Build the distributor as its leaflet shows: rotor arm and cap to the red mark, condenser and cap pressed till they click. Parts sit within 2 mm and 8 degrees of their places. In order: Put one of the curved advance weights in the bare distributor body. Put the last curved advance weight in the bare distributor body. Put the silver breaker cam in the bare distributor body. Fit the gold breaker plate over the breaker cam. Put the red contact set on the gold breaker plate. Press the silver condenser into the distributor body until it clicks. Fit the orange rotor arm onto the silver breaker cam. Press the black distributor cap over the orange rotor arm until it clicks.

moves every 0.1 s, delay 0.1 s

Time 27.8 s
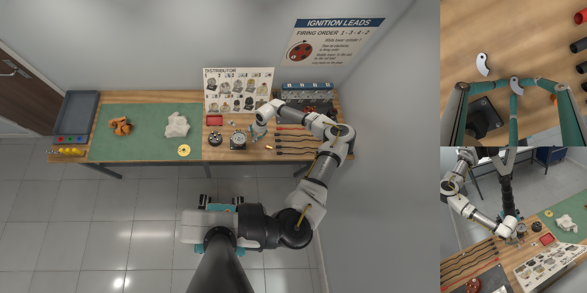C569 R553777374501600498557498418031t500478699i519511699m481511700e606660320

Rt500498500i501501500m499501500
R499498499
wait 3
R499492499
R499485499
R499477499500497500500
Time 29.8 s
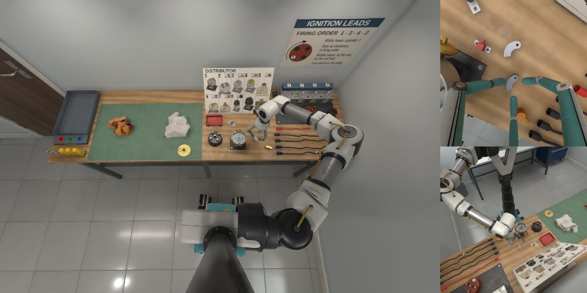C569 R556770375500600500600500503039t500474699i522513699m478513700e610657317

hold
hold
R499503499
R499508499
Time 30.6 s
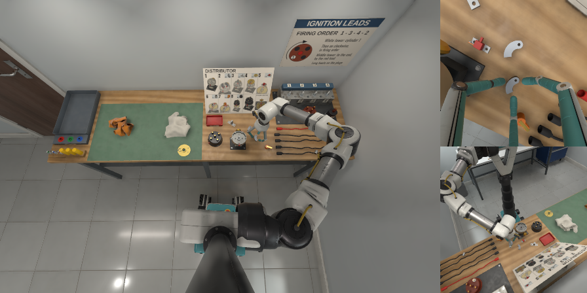C569 R556776375500600500600500503039t500474699i522513699m478513700e609660318

R499507499
hold
hold
hold
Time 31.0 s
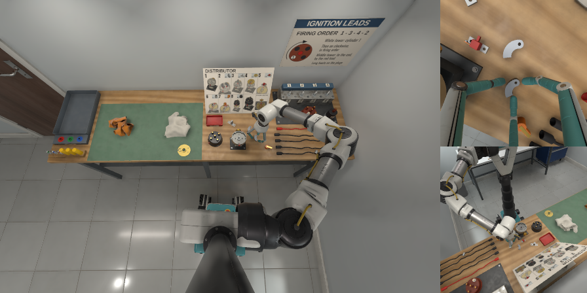C569 R556778375500600500600500503039t500474699i522513699m478513700e609661318

hold
Rt500505500i495497500m505497500
Rt500510500i491495500
Rt500505500i496498500
Rt500504500i496498500m505497500
Rt500502499i497498499m503498499
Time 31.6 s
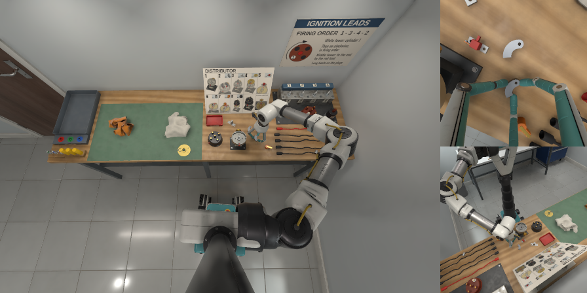C569 R556778375500600500600500503026t500481699i516510700m483510700e609661318

hold
Ri498498499
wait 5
R499497499
R499494499
R499489499
R499483499500499500500
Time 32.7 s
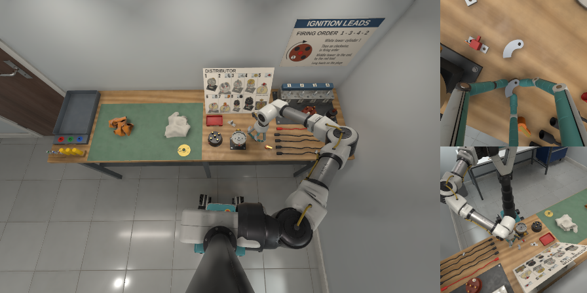C569 R556777375500600500600500503026t500481699i516510700m483510700e609660318

R498475499499496500500
R496465499499490500500
R491454497499482501500
R484443495498473501500e504473498
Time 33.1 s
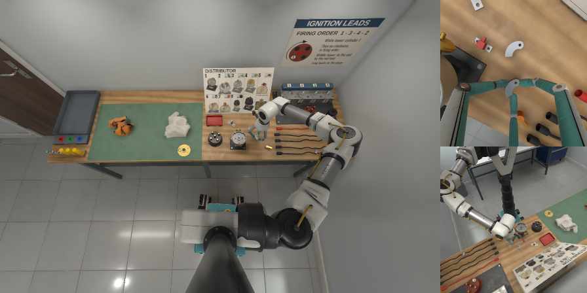C569 R555769375500600500600500509026t500481699i516510700m483510700e611656317

R475440491498465501500e500473501
R464442487497459502500e493473507
R452452483497457502500e487481512
R443464481497457502500e480488517
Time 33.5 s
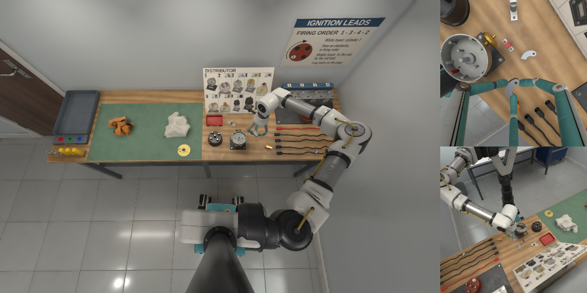C569 R547750372499600498589502546026t500481699i516510700m483510700e609646318

R440479480498461502500e474496519
R444492481498468502500e474501519
R454503484498478502500e477505517
R467508488499487502500
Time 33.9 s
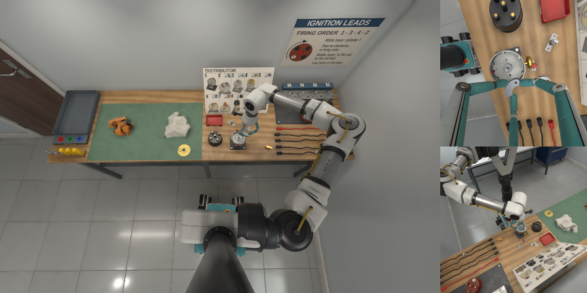C569 R530744366498600495563505578026t500481699i516510700m483510700e601645324

R480509492
hold
R495502497
Rm501498499
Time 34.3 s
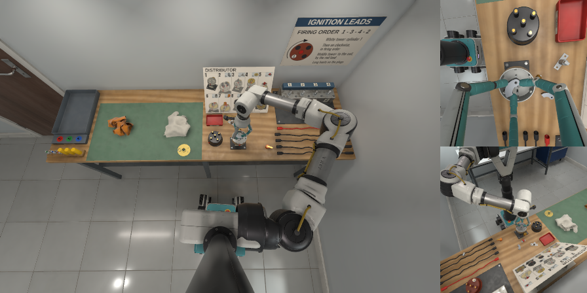C569 R523745363497600494556507582026t500481699i516510700m483510700e599645326

hold
hold
hold
R500500499
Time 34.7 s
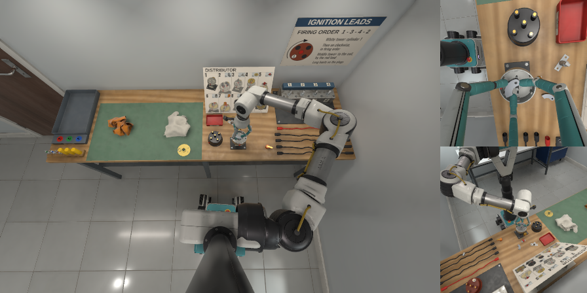C569 R523745363497600494556507582026t500481699i516510700m482510699e598646326

R500501500500500501500
R500503500
R500504500
R499504499
R499504499
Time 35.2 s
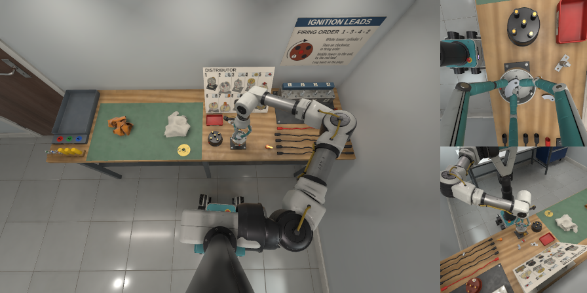C569 R523747364496600494556507582026t500481699i516510700m482510699e599647325

R499504499
R499505499
R499505499
R499505499
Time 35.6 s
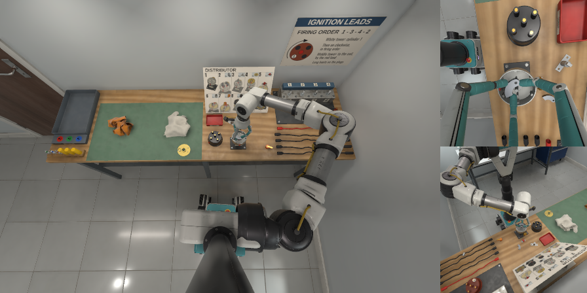C569 R523749364496600494556507582026t500481699i516510700m482510699e599648326

R499505499
R499506499
R499506499
R499506499
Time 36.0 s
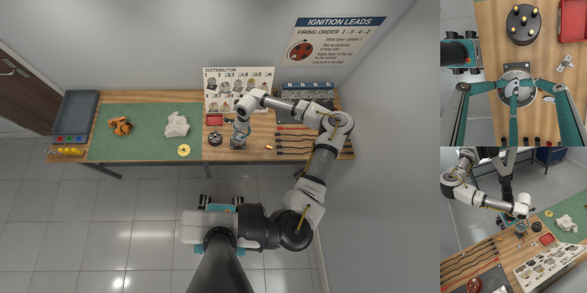C569 R523751364496600494556507582026t500481699i516510700m482510699e598649326

R499506499
R499506499
R499504499
R499502499
